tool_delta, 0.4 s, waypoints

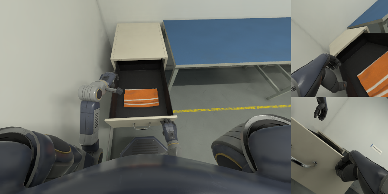R 112 636 168, -9 76 64, -10 -65 75, 0, tips 14 44 122, 22 52 126, 4 49 123, -13 51 122, -28 53 109. L -187 494 377, 3 95 31, -9 31 -95, 53, tips 15 -13 124, 21 -81 125, 4 -81 125, -12 -81 121, -28 -83 110. Base. Head -3 60. Camera 760, 0 87 50, 100 0 0

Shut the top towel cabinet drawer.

R496530525501499501500t501501500i499499499m500503501r500500500l500500500 L499500501500500500499t500500500i500500500m500500500r500500500l500500500 B500500500
